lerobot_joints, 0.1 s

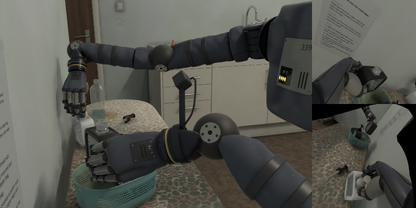R joints 72 37 -34 31 81 -103 -94, 619 -416 842, 0 0 -100, 11 99 0, 33, tips 15 22 125, 21 70 126, 4 70 126, -13 72 122, -28 76 110. L joints 27 33 -39 123 15 -52 102, 549 39 886, 34 -83 -44, -93 -35 -6, 34, tips 15 -21 124, 21 -71 126, 4 -70 125, -12 -70 121, -27 -88 110. Torso joints 573. Camera 555 565 1126, -19 -94 -27, -98 20 -3
{"right_j1.pos": 72.4, "right_j2.pos": 37.2, "right_j3.pos": -33.9, "right_j4.pos": 30.6, "right_j5.pos": 80.7, "right_j6.pos": -103.3, "right_j7.pos": -93.9, "right_grip.pos": 35, "right_thumb_x.pos": 15.2, "right_thumb_y.pos": 21.8, "right_thumb_z.pos": 124.8, "right_index_x.pos": 20.8, "right_index_y.pos": 70.4, "right_index_z.pos": 125.6, "right_middle_x.pos": 3.9, "right_middle_y.pos": 69.7, "right_middle_z.pos": 125.8, "right_ring_x.pos": -12.9, "right_ring_y.pos": 71.6, "right_ring_z.pos": 121.8, "right_little_x.pos": -27.5, "right_little_y.pos": 75.8, "right_little_z.pos": 109.6, "left_j1.pos": 26.6, "left_j2.pos": 33.4, "left_j3.pos": -38.7, "left_j4.pos": 123.2, "left_j5.pos": 14.7, "left_j6.pos": -51.9, "left_j7.pos": 102.0, "left_grip.pos": 36, "left_thumb_x.pos": 15.0, "left_thumb_y.pos": -21.2, "left_thumb_z.pos": 124.3, "left_index_x.pos": 21.0, "left_index_y.pos": -70.6, "left_index_z.pos": 125.6, "left_middle_x.pos": 4.1, "left_middle_y.pos": -70.3, "left_middle_z.pos": 125.3, "left_ring_x.pos": -12.0, "left_ring_y.pos": -69.8, "left_ring_z.pos": 121.5, "left_little_x.pos": -27.5, "left_little_y.pos": -87.6, "left_little_z.pos": 109.7, "t1.pos": 572.7}

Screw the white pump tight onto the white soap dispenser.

{"right_j1.pos": 72.6, "right_j2.pos": 37.1, "right_j3.pos": -33.9, "right_j4.pos": 30.3, "right_j5.pos": 80.7, "right_j6.pos": -103.4, "right_j7.pos": -94.1, "right_grip.pos": 25, "right_thumb_x.pos": 15.2, "right_thumb_y.pos": 26.8, "right_thumb_z.pos": 124.8, "right_index_x.pos": 20.8, "right_index_y.pos": 64.4, "right_index_z.pos": 125.6, "right_middle_x.pos": 3.9, "right_middle_y.pos": 63.7, "right_middle_z.pos": 125.8, "right_ring_x.pos": -12.9, "right_ring_y.pos": 66.6, "right_ring_z.pos": 121.8, "right_little_x.pos": -27.5, "right_little_y.pos": 72.8, "right_little_z.pos": 109.6, "left_j1.pos": 26.6, "left_j2.pos": 33.4, "left_j3.pos": -38.7, "left_j4.pos": 123.3, "left_j5.pos": 14.7, "left_j6.pos": -51.9, "left_j7.pos": 102.0, "left_grip.pos": 20, "left_thumb_x.pos": 18.0, "left_thumb_y.pos": -55.1, "left_thumb_z.pos": 112.3, "left_index_x.pos": 19.9, "left_index_y.pos": -51.5, "left_index_z.pos": 120.3, "left_middle_x.pos": 4.0, "left_middle_y.pos": -60.2, "left_middle_z.pos": 122.0, "left_ring_x.pos": -13.0, "left_ring_y.pos": -64.8, "left_ring_z.pos": 120.5, "left_little_x.pos": -27.6, "left_little_y.pos": -88.5, "left_little_z.pos": 109.8, "t1.pos": 572.7}
